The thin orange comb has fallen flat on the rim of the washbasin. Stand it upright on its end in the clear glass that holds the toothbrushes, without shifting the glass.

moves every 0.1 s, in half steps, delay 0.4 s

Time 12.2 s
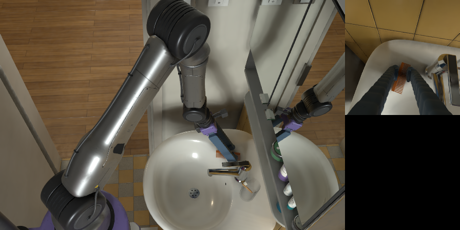C555 R577841443545589510520501402027e511642415

R490512492497488502500
hold
hold
hold
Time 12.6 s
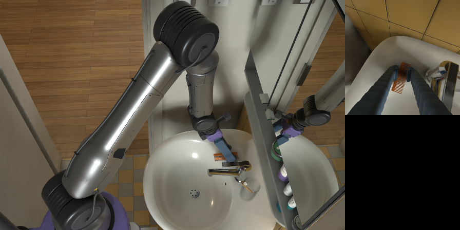C555 R575841442538591517539501408027e515640408

R496508498498500501529
R497502499
R489496498499504498500
R480488494500512493500
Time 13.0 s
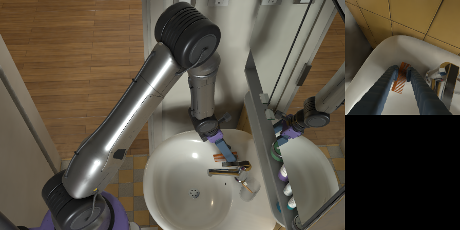C555 R575841442538591517541501409027e515640407

R464486492501522490500
R456494491502528489500
R455504489502524489500
R459512489502518492500
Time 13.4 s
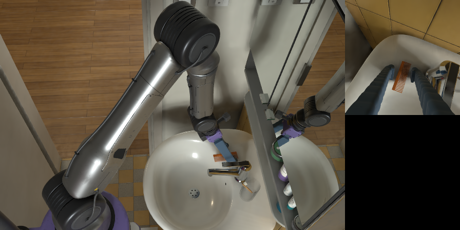C555 R572840441539591516537500407056e512639409

R473520491
R486524497499504498500
R496516498
hold
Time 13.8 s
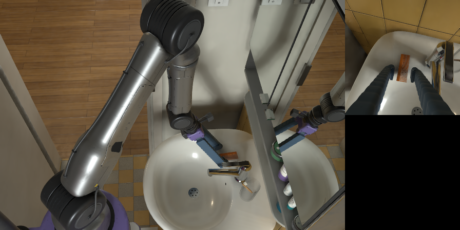C555 R563841439549587510520500402056e505641421

hold
R499498498501498502500
R497498499501498502474
hold
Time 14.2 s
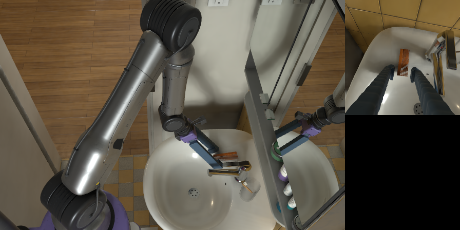C555 R561844439550586509518500402057e505645425

hold
hold
hold
R500498500501500502492
